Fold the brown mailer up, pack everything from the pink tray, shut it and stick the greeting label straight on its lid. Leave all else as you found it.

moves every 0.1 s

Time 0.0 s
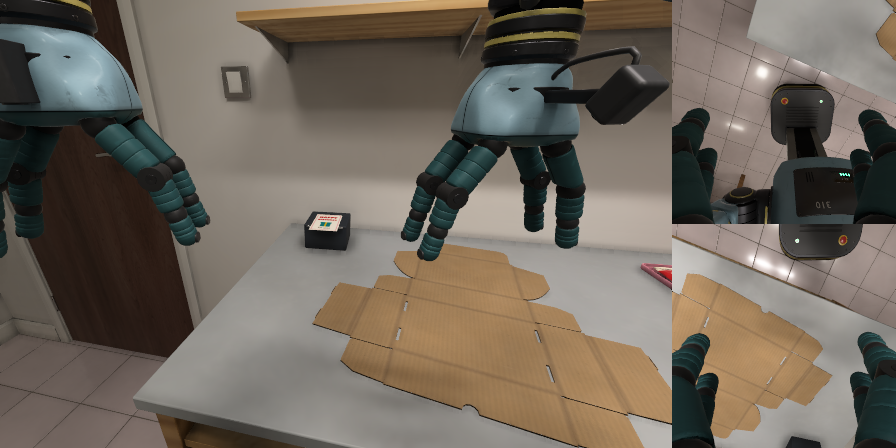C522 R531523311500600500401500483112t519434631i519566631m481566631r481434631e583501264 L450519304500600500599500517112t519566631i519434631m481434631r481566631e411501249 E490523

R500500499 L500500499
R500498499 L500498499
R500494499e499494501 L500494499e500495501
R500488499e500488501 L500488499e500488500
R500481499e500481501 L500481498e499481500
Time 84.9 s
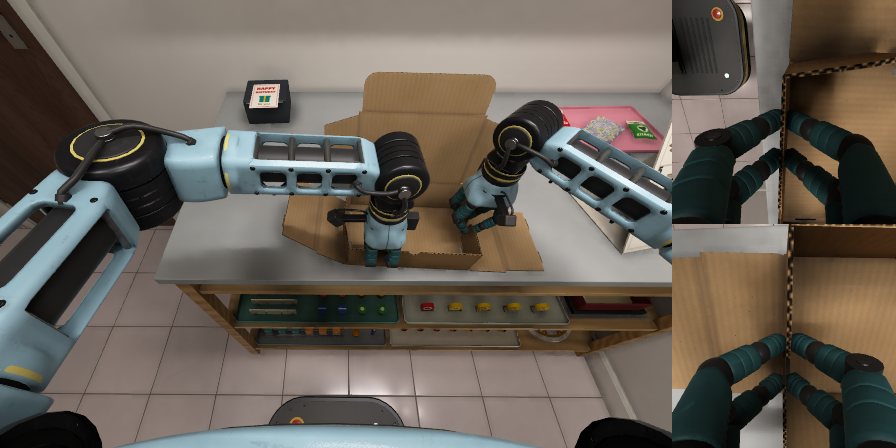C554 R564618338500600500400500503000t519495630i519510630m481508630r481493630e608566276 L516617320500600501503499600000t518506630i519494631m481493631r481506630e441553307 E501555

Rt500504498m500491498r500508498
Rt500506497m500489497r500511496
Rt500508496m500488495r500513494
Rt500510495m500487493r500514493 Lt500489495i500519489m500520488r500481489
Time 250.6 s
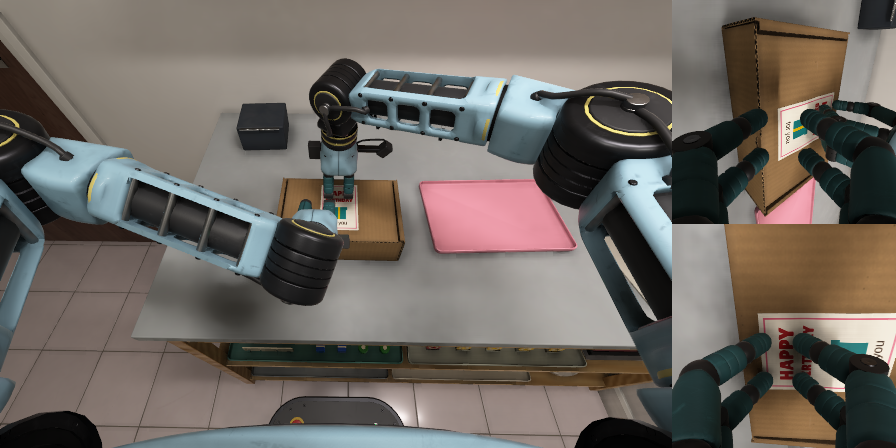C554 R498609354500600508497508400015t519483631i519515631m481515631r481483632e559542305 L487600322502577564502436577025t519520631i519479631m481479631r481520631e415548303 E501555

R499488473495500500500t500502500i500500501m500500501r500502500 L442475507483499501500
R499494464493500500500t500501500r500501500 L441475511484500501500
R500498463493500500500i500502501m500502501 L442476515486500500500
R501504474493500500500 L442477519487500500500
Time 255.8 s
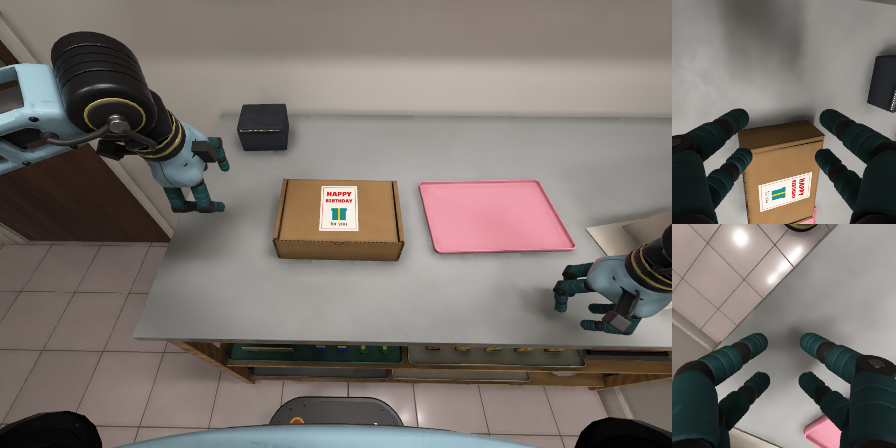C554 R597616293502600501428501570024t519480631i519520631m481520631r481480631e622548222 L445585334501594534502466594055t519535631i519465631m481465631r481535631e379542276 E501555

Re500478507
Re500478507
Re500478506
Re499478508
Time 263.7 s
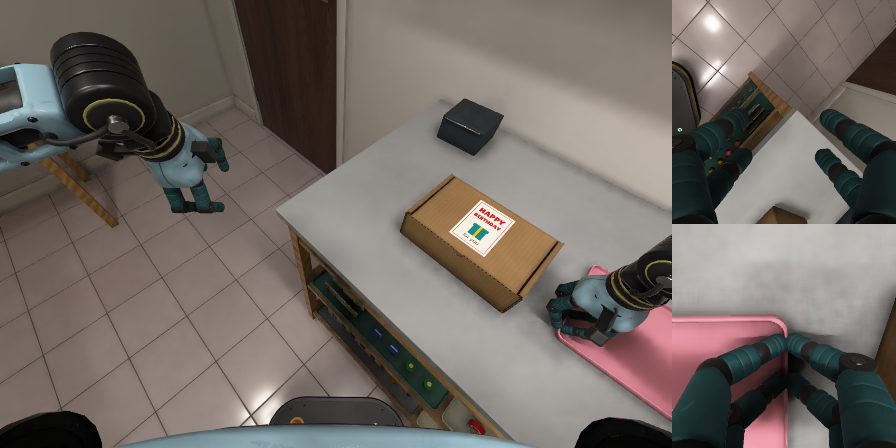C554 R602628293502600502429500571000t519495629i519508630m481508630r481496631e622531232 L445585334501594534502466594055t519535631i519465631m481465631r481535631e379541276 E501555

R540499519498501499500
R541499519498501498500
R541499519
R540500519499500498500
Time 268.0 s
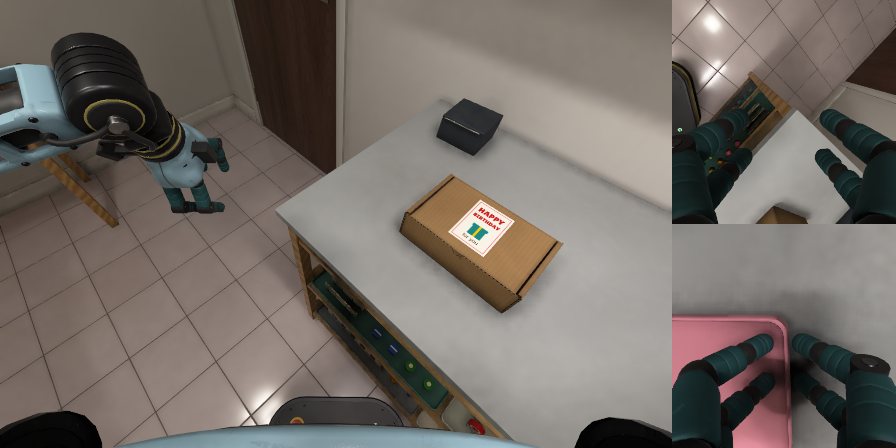C554 R700629250513599490431517571015t519484630i519515630m481517630r481484631e624547237 L445585334501594534502466594055t519535631i519465631m481465631r481535631e379541276 E501555

hold
Ri500505501
hold
Rr500501500
Ri500504502
hold
R499498500t500493500i500511502m500508500r500493500
R499489501t500481500i500526500m500519500r500481500
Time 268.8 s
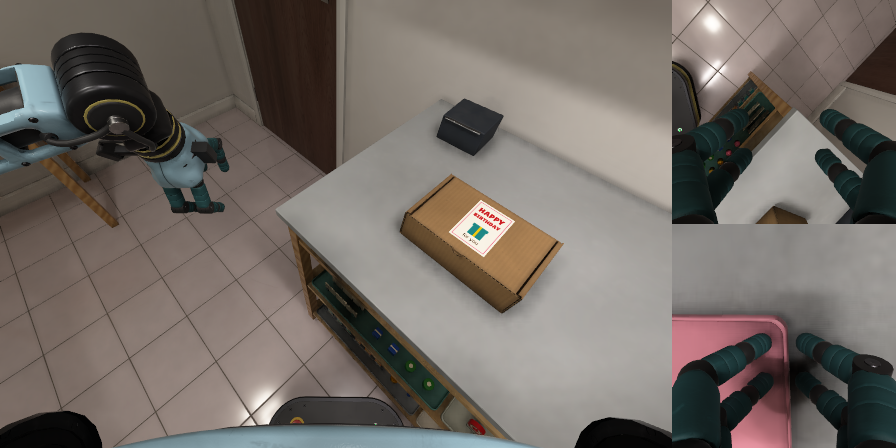C554 R700628250513599490431517571020t519482631i519518631m481519631r481482631e624547237 L445585334501594534502466594055t519535631i519465631m481465631r481535631e379541276 E501555

R497478502t500480500i500532499m500520500r500480500
R492466506501501500500i500522498
R485458513502500501500i500504499
R478454519i500495500
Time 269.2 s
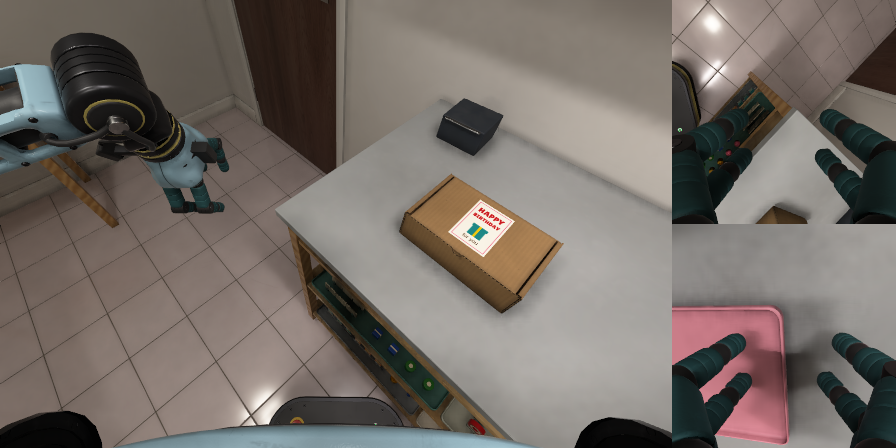C554 R698619252513599490432516571066t519462631i519545630m481537631r481463631e623539232 L445585334501594534502466594055t519535631i519465631m481465631r481535631e379541276 E501555

R474453524502500502500e492468481
R470454528i500496501
R468456531
R467457532
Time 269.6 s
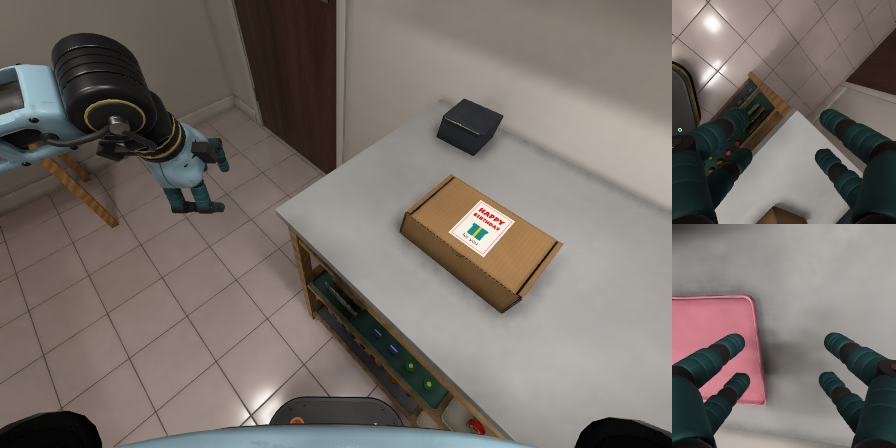C554 R689604261512599492432515571061t519462631i519539631m481538631r481462631e620528227 L445585334501594534502466594055t519535631i519465631m481465631r481535631e379541276 E501555

R468460531i500499500
R477472522
R487485511
hold
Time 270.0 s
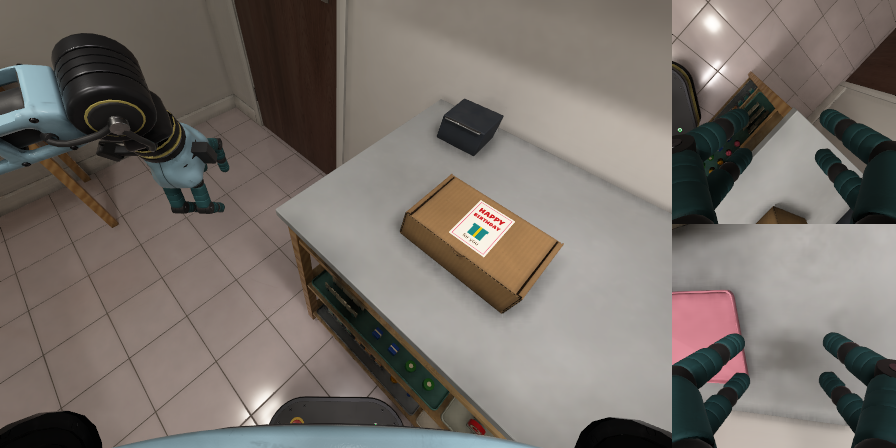C554 R681594269512599491432515571060t519462631i519538631m481538631r481462631e618522225 L445585334501594534502466594055t519535631i519465631m481465631r481535631e379541276 E501555

hold
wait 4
R498499499
hold
R498498499
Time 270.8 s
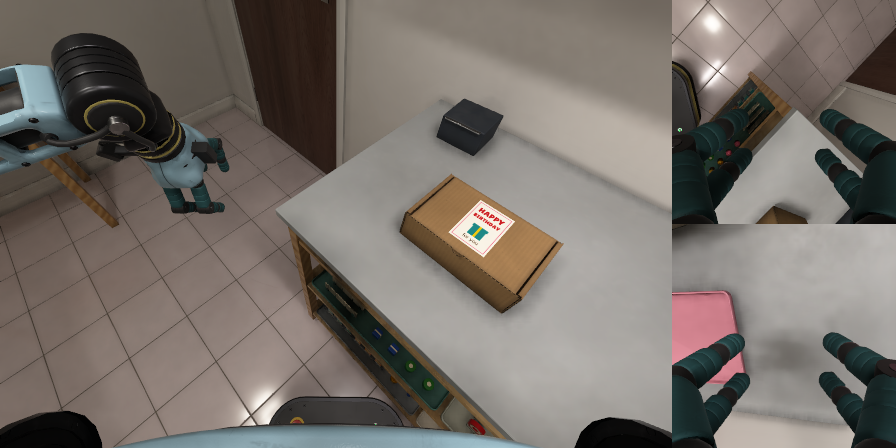C554 R681594270511599492431514571060t519462631i519538631m481538631r481462631e618522225 L445585334501594534502466594055t519535631i519465631m481465631r481535631e379541276 E501555

hold
hold
hold
hold
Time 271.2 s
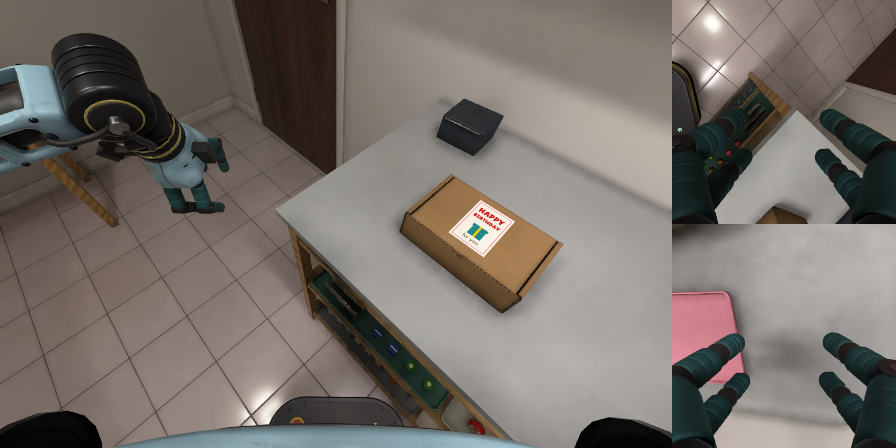C554 R680594270511599492431514571060t519462631i519538631m481538631r481462631e618522225 L445585334501594534502466594055t519535631i519465631m481465631r481535631e379541276 E501555

hold
hold
hold
hold
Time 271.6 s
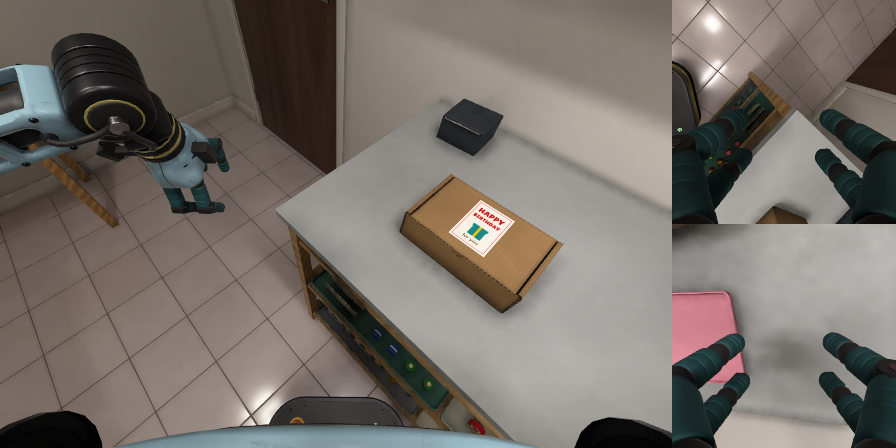C554 R680594270511599492431514571060t519462631i519538631m481538631r481462631e618522225 L445585334501594534502466594055t519535631i519465631m481465631r481535631e379541276 E501555

done
